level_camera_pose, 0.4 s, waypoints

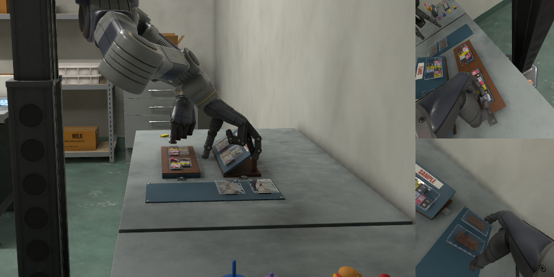R 54 312 1413, 0 100 0, 100 0 9, 96, tips 16 -12 123, 23 105 125, 6 106 126, -10 41 66, -21 39 59. L -108 371 1844, -20 96 19, -5 -21 98, 4, tips 17 -33 107, 18 -59 108, 7 -44 64, -10 -42 58, -21 -41 52. Base. Camera 407, 0 19 98, 100 0 0
R513578603500600500600500509096t500500500i500500500m500500500r500500500l500500500 L473593711480596519495479598004t500500500i500500500m500500500r500500500l500500500 B500500500

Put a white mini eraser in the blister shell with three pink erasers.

Rt500499500i500501500m500501500 L473595711479596519493479598000t500497498i500504498r500500501
